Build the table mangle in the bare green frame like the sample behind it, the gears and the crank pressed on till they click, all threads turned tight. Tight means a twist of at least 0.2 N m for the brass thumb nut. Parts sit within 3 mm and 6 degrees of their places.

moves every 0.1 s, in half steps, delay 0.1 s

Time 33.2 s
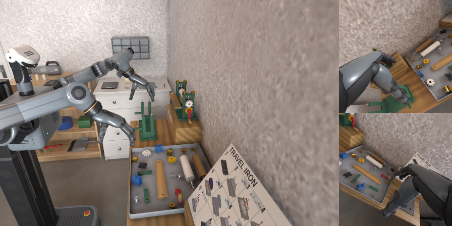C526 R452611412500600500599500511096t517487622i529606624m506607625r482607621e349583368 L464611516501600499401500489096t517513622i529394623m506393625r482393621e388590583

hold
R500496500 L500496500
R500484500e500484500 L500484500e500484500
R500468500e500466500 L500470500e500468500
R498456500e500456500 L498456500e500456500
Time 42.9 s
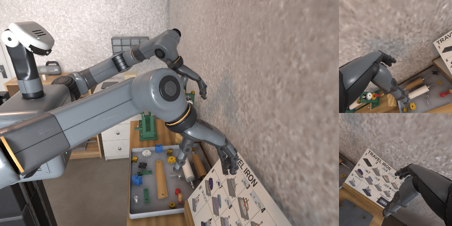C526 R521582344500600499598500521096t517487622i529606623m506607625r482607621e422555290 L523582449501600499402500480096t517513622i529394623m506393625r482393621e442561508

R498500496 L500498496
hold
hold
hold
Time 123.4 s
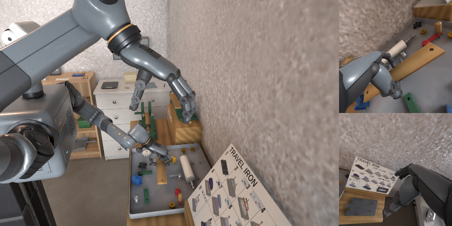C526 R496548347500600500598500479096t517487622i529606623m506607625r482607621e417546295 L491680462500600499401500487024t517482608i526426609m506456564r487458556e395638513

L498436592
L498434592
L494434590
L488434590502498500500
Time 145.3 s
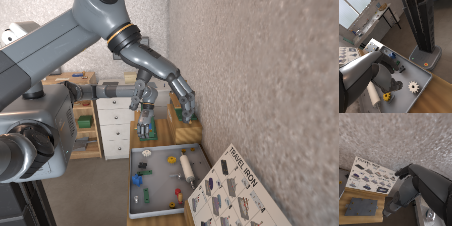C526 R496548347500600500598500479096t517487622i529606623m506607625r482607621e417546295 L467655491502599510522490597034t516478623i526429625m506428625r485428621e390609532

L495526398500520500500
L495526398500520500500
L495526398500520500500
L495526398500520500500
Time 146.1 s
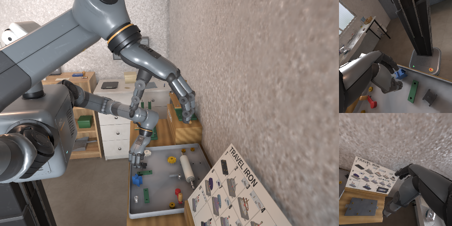C526 R496548347500600500598500479096t517487622i529606623m506607625r482607621e417546294 L465667447505599509550489586034t516478623i526429625m506428625r485428621e410625519

L498534458500508500500
L499530484
L500518498
hold
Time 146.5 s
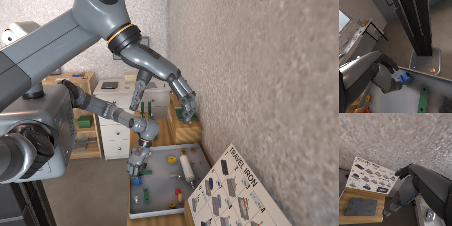C526 R496548347500600500598500479096t517487622i529606623m506607625r482607621e417546294 L465674439505599510554489583034t516478623i526429625m506428625r485428621e415629513

L500500502
hold
L500500500
hold
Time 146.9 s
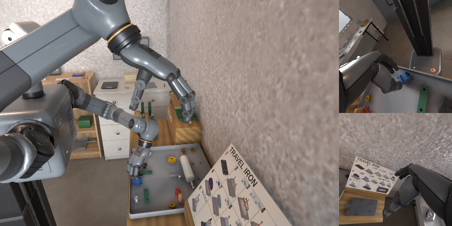C526 R496548347500600500598500479096t517487622i529606623m506607625r482607621e417546294 L465674439506599509554489583034t516478623i526429625m506428625r485428621e414630513

hold
L500510500
L500520500
L502532500
L502536500
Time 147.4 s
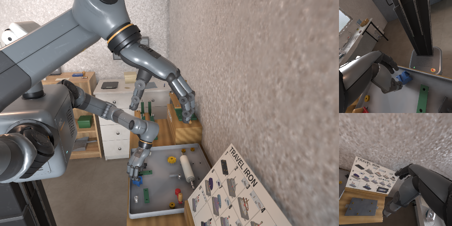C526 R496548347500600500598500479096t517487622i529606623m506607625r482607621e417546294 L465676439505599509554489583034t516478623i526429625m506428625r485428621e414630513

L500532498
L500524500
L500512500
hold
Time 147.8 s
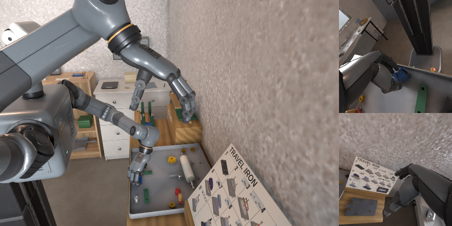C526 R496548347500600500598500479096t517487622i529606623m506607625r482607621e417546294 L465683439505599509554489583034t516478623i526429625m506428625r485428621e413632512

hold
Lt500498500i500502500m500503500r500503500
Lt500495500i500504500m500505500r500505500
Li500504500m500505500r500505500
Lt500496500i500504500m500505500r500505500
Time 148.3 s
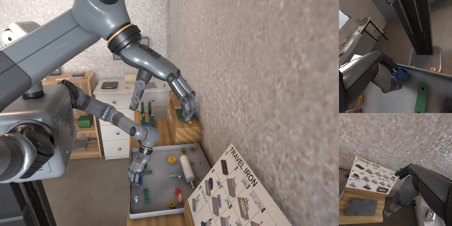C526 R496548347500600500598500479096t517487622i529606623m506607625r482607621e417546294 L465684439505599509554489583030t516477623i526430625m506430625r485430621e413632512

Lt501500500i500501500m500501500
Lt501496499i500502499m500501499r500505500
Lt501491498i500504499m500502499
Lt501489498i500505499
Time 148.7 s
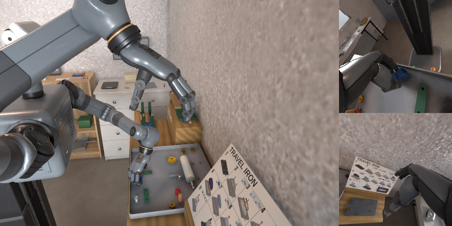C526 R496548347500600500598500479096t517487622i529606623m506607625r482607621e417546294 L465684439505599509554489583025t517474623i525433624m506433625r486435621e413632512

Lt500491498m500503499
Lt500491498i499507499m500504499r500501500
Lm500505499
Lt501491498r500501500
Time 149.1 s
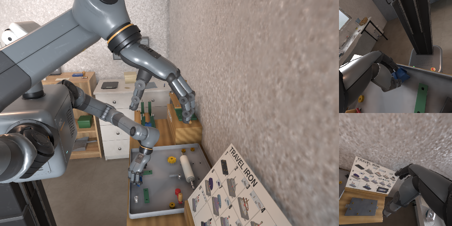C526 R496548347500600500598500479096t517487622i529606623m506607625r482607621e417546294 L465684439505599509554489583022t516471623i525433624m506433624r486438621e413632512

hold
L500498500
L500486500
L500470502500498498500
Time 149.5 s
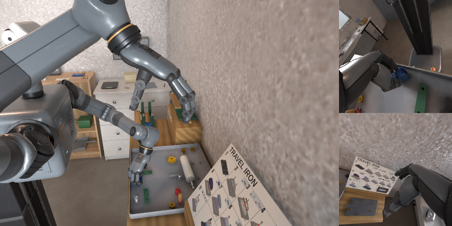C526 R496548347500600500598500479096t517487622i529606623m506607625r482607621e417546294 L465683439505599509554489583022t516472623i525434625m506433625r486439621e413632512

L499456514500490498500
L499450530500480500500
L498454552500466502500
L497462568498454502500
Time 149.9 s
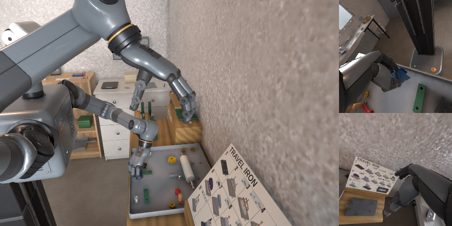C526 R496548347500600500598500479096t517487622i529606623m506607625r482607621e417546294 L465675442506599510548489587022t516472623i525434625m506434625r486439621e411629515

L497468574498448500500
L497468576500448500500
L497466576502448500500
L497466576500448500500
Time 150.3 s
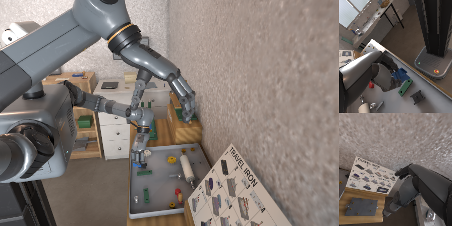C526 R496548347500600500598500479096t517487622i529606623m506607625r482607621e417546294 L464667457502599510513490599022t516472623i525434625m506434625r486439621e397623525

L497466576500446500500
L499468576500446500500e431464517
L499468576500448500500e435466511
L497466576500448502500e438464507
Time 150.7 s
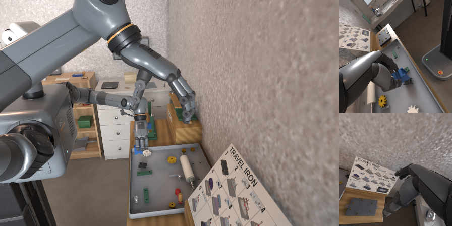C526 R496548347500600500598500479096t517487622i529606623m506607625r482607621e417546295 L464660474498599510473490596022t516472623i525434625m506434625r486439621e381614530

L497466578500448502500
L497468578502448500500
L497466576502448500500
L499466576500448500500
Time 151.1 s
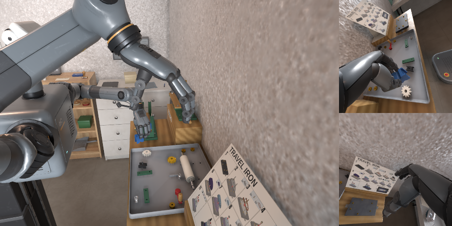C526 R496548347500600500598500479096t517487622i529606623m506607625r482607621e417546294 L463653491494600508439490578022t516472623i525434625m506434625r486439621e367607531

L499466578500446500500
L497466578502446500500
L497466576502448502500
L497466576500448502500
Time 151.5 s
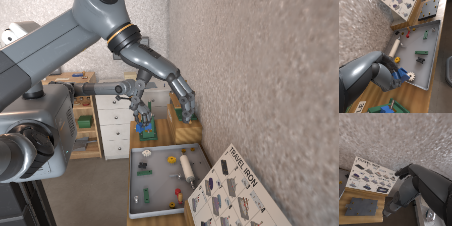C526 R496548347500600500598500479096t517487622i529606623m506607625r482607621e417546294 L462645507491600505413490548022t516472623i525434625m506434625r486439621e358606529

L497468576500448500500
L499468574500450500500
L497472562502458500500
L498480548502468500500
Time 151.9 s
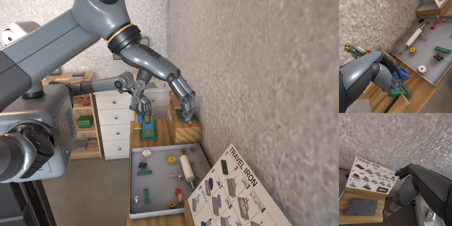C526 R496548347500600500598500479096t517487622i529606623m506607625r482607621e417546294 L461638524490599500401490511022t516472623i525434625m506434625r486439621e355606527

L499488524500482500500
L500496506
L500500500502500500500
hold
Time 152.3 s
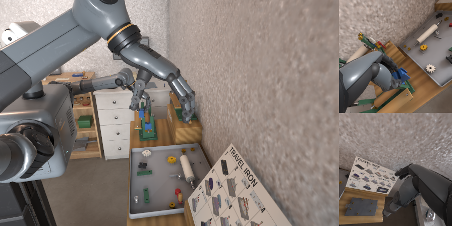C526 R496548347500600500598500479096t517487622i529606623m506607625r482607621e417546294 L461635530490599499401490496022t516472623i525434625m506434625r486439621e354606527

hold
L499492522500486500500
L498484544500470502500
L497480562500458502500
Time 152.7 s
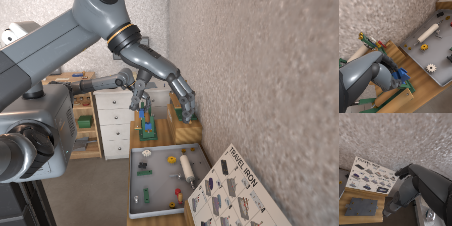C526 R496548347500600500598500479096t517487622i529606623m506607625r482607621e417546294 L461635532490599499401490492022t516472623i525434625m506434625r486439621e354606527

L497482572500450500500
L497488578500446498500
L497496578500448500500
L497500578502448500500
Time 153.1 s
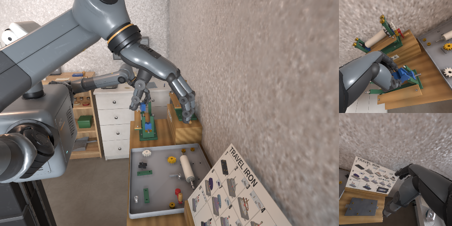C526 R496548347500600500598500479096t517487622i529606623m506607625r482607621e417546294 L460631546491599495410489458022t516472623i525434625m506434625r486439621e355604528

L497500576502446500500t502491498e514478511
L495500576500446500500
L495500576500448500500
L497502576502448500500
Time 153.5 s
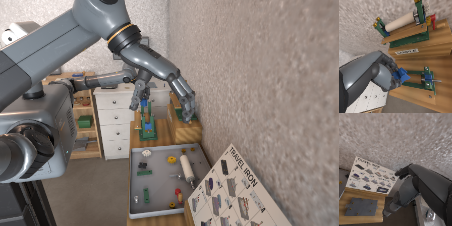C526 R496548347500600500598500479096t517487622i529606623m506607625r482607621e417546295 L459631563493599491433489426022t517472623i525434625m506434625r486439621e359600530

L497502576502448500500
L497502578502448500500
L497502576500446500500
L497500576500446500500
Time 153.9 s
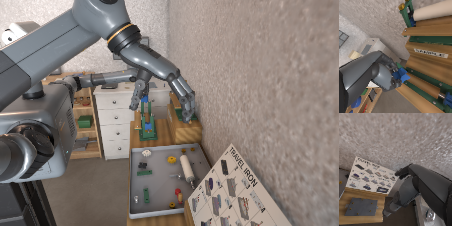C526 R496548347500600500598500479096t517487622i529606623m506607625r482607621e417546295 L458632579497599489466489406022t517472623i525434625m506434625r486439621e365596533

L497500574502448500500
L497502566502456500500e550488508
L498506554502464500500
L499520532502478500500
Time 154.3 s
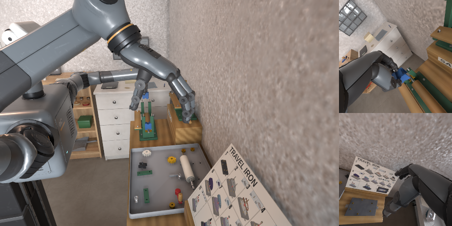C526 R496548347500600500598500479096t517487622i529606623m506607625r482607621e417546294 L458632595501599489503489401022t517472623i525434625m506434625r486439621e376593535

L497536512500490500500
L498538504
L500532500
L500518500502500500500
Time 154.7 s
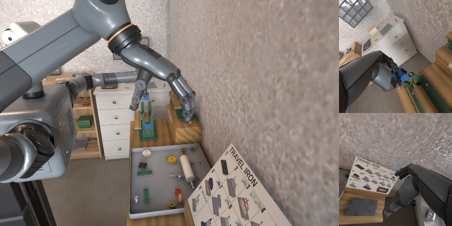C526 R496548347500600500598500479096t517487622i529606623m506607625r482607621e417546294 L458639599502599489514489402022t517472623i525434625m506434625r486439621e380596535

hold
L500502498
hold
hold
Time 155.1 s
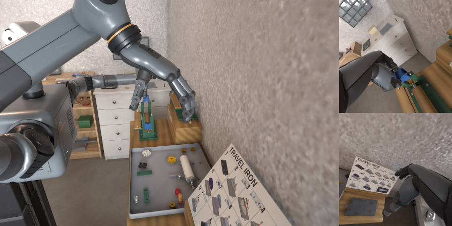C526 R496548347500600500598500479096t517487622i529606623m506607625r482607621e417546294 L458641599502599490514489402022t517472623i525434625m506434625r486439621e380597535

hold
hold
L498500498504500498500
L498502496506500498500
L496504496506500498500
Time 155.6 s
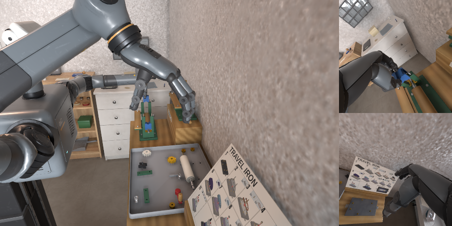C526 R496548347500600500598500479096t517487622i529606623m506607625r482607621e417546294 L457642599502600491514491401022t517472623i525434625m506434625r486439621e379597535

L498506498t500492498
L500510500502500500500
L500512500
L500512500
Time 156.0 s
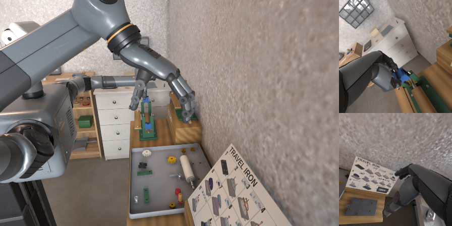C526 R496548347500600500598500479096t517487622i529606623m506607625r482607621e417546294 L457643599503600494514494401022t516472623i525434625m506434625r486439621e378597535

hold
hold
hold
hold
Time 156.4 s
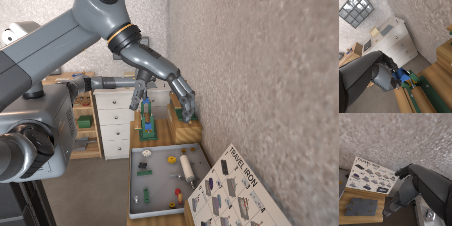C526 R496548347500600500598500479096t517487622i529606623m506607625r482607621e417546294 L457645599503600494514494401022t516472623i525434625m506434625r486439621e378598535

L500512500
L500528500
L500544500
L500552500
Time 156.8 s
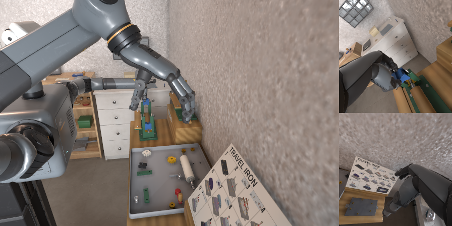C526 R496548347500600500598500479096t517487622i529606623m506607625r482607621e417546294 L457648599503600494514494401022t516472623i525434625m506434625r486439621e378599534

L498558500
L500554500t501491498r500502499e502516496
L500542500
L500528500
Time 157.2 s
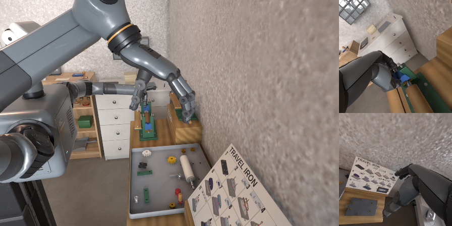C526 R496548347500600500598500479096t517487622i529606623m506607625r482607621e417546294 L457660599502600494514493401022t516472623i525434625m506434625r486439621e379604533

L500520498
L500514498i500506498r500500501
L500510500
L500508500
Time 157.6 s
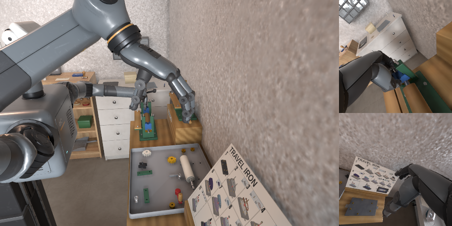C526 R496548347500600500598500479096t517487622i529606623m506607625r482607621e417546294 L457664599503600494514494401022t516472623i525435625m506434625r486439621e379606533

hold
hold
L500506500500500500500
hold
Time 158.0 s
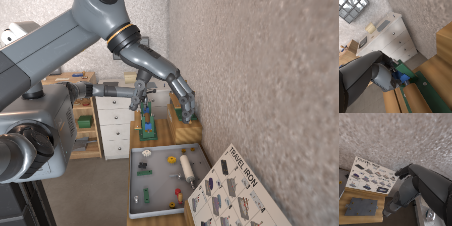C526 R496548347500600500598500479096t517487622i529606623m506607625r482607621e417546294 L457664599503600494514494401022t516472623i525435624m506434625r486439622e379606533

L500500500
hold
hold
hold
L500500500
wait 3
Lt502491498r500501499
Lt501496499i500503499m500502499
Lt499500500i500499500m500499500r500499500
Lt500501500
Lt500502500i500498500m500498500r500498501
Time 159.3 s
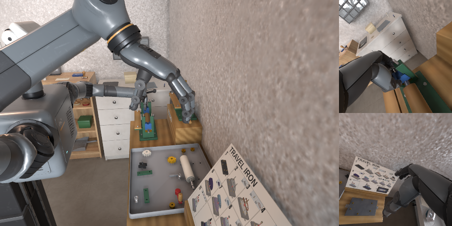C526 R496548347500600500598500479096t517487622i529606623m506607625r482607621e417546294 L457664599503600494514494401024t516473623i525434624m506433625r486439621e379606533

Lt500502500i500498500m500498500r500497500
Lt500503500i500497500m500496500r500496500
Lt500503500i500497500m500496500r500495500
Lt500503500i500497500r499491500
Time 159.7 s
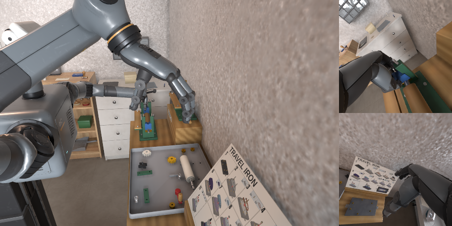C526 R496548347500600500598500479096t517487622i529606623m506607625r482607621e417546294 L457665599503600494514494401029t516476623i526431624m506430625r486435621e379606533

hold
Lt501501500
Lt501501500r500499499
hold
hold
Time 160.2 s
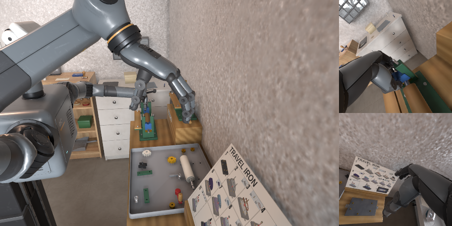C526 R496548347500600500598500479096t517487622i529606623m506607625r482607621e417546294 L457664599503600494514494401034t517478623i526428624m506428625r485428621e379606533

L500498500
L500490498
L500478498
L498454498
L500430498
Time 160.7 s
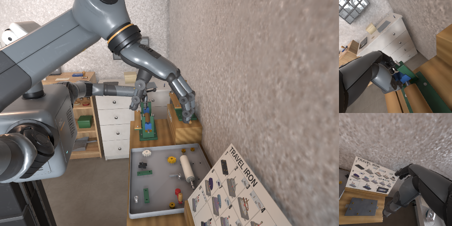C526 R496548347500600500598500479096t517487622i529606623m506607625r482607621e417546294 L457661599503600494514494401034t517478623i526428624m506428625r485428621e379605533

L500418498502502500500
L500422498
L498442500
L500464500
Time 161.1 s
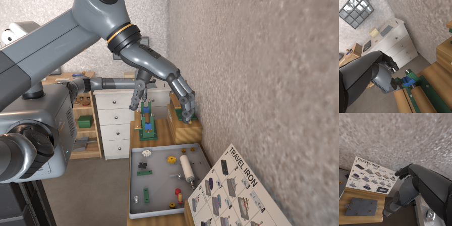C526 R496548347500600500598500479096t517487622i529606623m506607625r482607621e417546294 L457645599503600495513495401034t517478623i526428624m506428625r485428621e377599534

L502484500
hold
hold
L498500500
